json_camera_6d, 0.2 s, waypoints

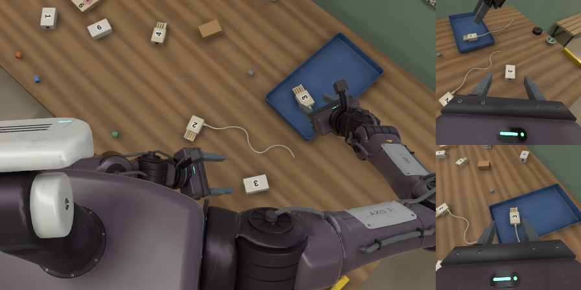R 243 -103 1307, -32 -35 88, 89 -43 15, 56. L 14 70 1237, 76 5 65, 21 92 -32, 70. Base. Camera 1321, 1 -33 -94
{"right": {"position": [0.243, -0.103, 1.307], "rotation": [-0.323, -0.834, -0.447, 0.892, -0.427, 0.152], "gripper": 0.056}, "left": {"position": [0.014, 0.070, 1.237], "rotation": [0.616, -0.379, -0.691, 0.211, 0.924, -0.319], "gripper": 0.070}, "base": [0.000, 0.000, 0.000]}

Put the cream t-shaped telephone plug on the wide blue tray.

{"done": true}
